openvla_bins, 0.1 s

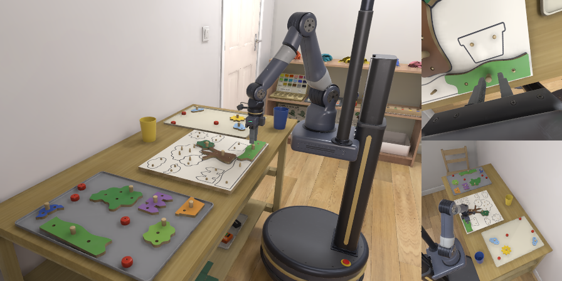R 195 -4 1441, -1 92 39, 44 -35 83, 29. Base. Camera 1449, 1 -92 -39

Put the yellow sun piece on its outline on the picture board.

127 118 144 128 151 138 72 128 128 128
